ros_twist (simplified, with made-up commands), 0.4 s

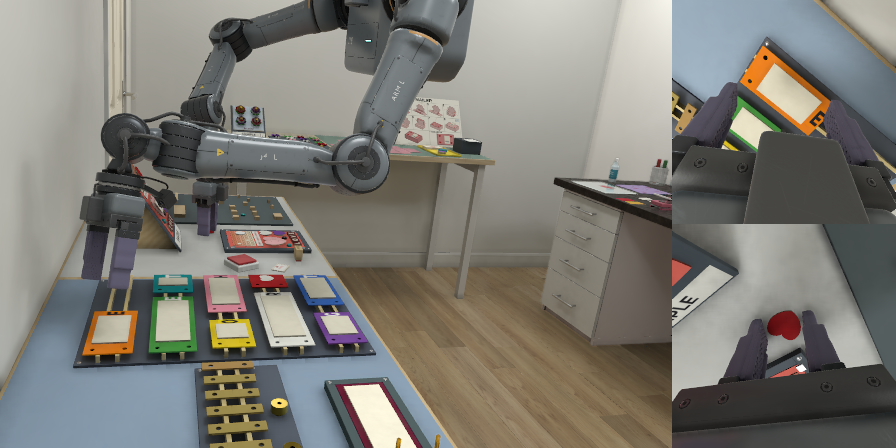R 385 -168 832, 0 0 -100, -40 -92 0, 39. L 567 390 927, 13 30 -95, 45 -87 -21, 94. Base. Camera 475 1273 1276, -27 -92 -27, -96 25 10

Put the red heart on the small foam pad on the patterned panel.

right_twist: {linear: {x: 0.000, y: 0.000, z: 0.000}, angular: {x: 0.00, y: 0.00, z: 0.00}}
right_gripper: {position: 0.028}
left_twist: {linear: {x: 0.000, y: 0.000, z: 0.000}, angular: {x: 0.00, y: 0.00, z: 0.00}}
left_gripper: {position: 0.094}
cmd_vel: {linear: {x: 0.000, y: 0.000}, angular: {z: 0.000}}
